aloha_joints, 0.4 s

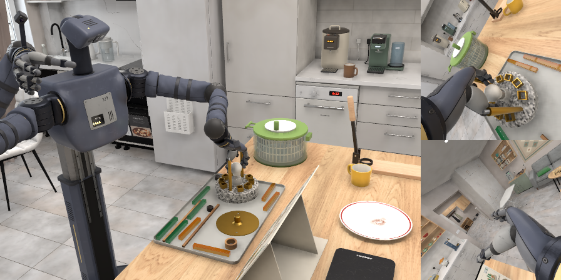R joints 86 64 -28 119 39 -95 124, 517 -381 647, 95 29 -13, 30 -95 5, 96, tips 15 -12 123, 21 106 124, 4 106 125, -13 107 122, -28 104 102. L joints 76 39 -87 95 55 -116 127, 528 278 114, -14 3 -99, -21 -98 0, 54, tips 14 -12 124, 24 -81 125, 6 -81 125, -10 -41 66, -21 -39 60. Torso joints 793. Camera 1409 -892 866, -60 70 -40, 77 63 -6
[1.323, 0.685, -1.512, 1.661, 0.966, -2.019, 2.218, 0.56, 0.014, -0.012, 0.124, 0.024, -0.081, 0.125, 0.006, -0.081, 0.125, -0.010, -0.041, 0.066, -0.021, -0.039, 0.060, 1.501, 1.114, -0.483, 2.082, 0.672, -1.651, 2.163, 1.00, 0.015, -0.012, 0.123, 0.021, 0.106, 0.124, 0.004, 0.106, 0.125, -0.013, 0.107, 0.122, -0.028, 0.104, 0.102, 0.793]

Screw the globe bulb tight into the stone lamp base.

[1.323, 0.686, -1.513, 1.662, 0.966, -2.019, 2.217, 0.41, 0.015, -0.019, 0.124, 0.024, -0.072, 0.125, 0.006, -0.073, 0.125, -0.010, -0.041, 0.066, -0.021, -0.039, 0.060, 1.501, 1.114, -0.483, 2.082, 0.672, -1.651, 2.163, 1.00, 0.015, -0.012, 0.123, 0.021, 0.106, 0.124, 0.004, 0.106, 0.125, -0.013, 0.107, 0.122, -0.028, 0.104, 0.102, 0.793]
